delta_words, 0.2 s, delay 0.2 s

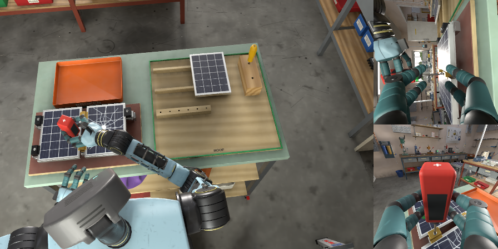R -420 1023 491, -91 24 34, 35 -3 94, 34, tips 19 -24 130, 19 26 131, -19 25 131, -19 -25 131. L -395 1123 359, 25 14 96, -4 99 -13, 36, tips 19 26 131, 19 -26 131, -19 -26 131, -19 26 131. Base. Camera 2145, 1 89 45, 100 -1 0

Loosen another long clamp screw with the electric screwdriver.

R left 1 up 13 away 3 tipnear 1 tipright 1 close 15t500538478i500447460m500447460r500552461 L left 1 away 1 tipaway 0t500500500i500499499m500499499r500501499 B500500500
